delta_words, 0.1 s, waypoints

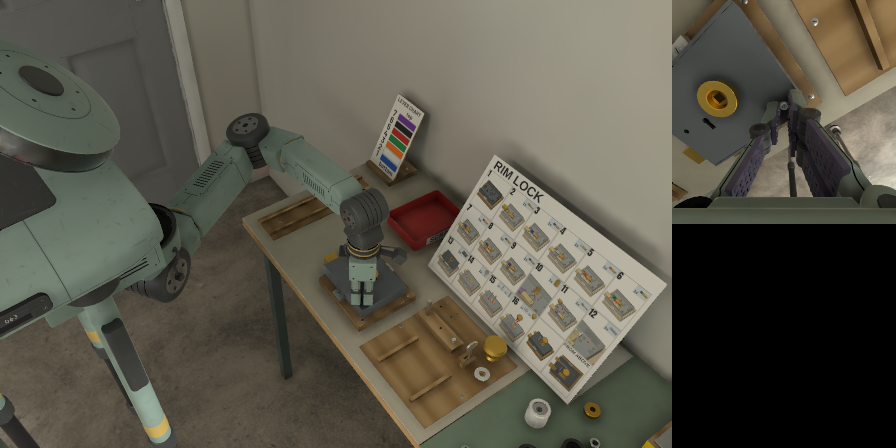R 41 1041 806, 0 100 0, -6 0 -100, 8. Base. Camera 1106, -1 72 70, 100 1 0

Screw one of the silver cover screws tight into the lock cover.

R right 4 down 2 away 4 cw 55 close 1 B500500500
